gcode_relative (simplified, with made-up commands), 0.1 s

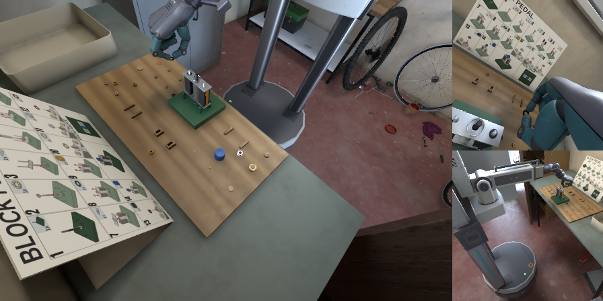R 684 -111 966, 4 -2 -100, 93 -37 5, 0, tips 18 37 104, 19 58 104, 7 32 73, -8 29 66, -17 30 58. Base. Camera 1009 247 1325, -46 -21 -86, -57 81 11

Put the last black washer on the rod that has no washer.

G91 G1 X-4.4 Y20.1 Z-1.0 A0.0 B0.1 C0.8 S0.3
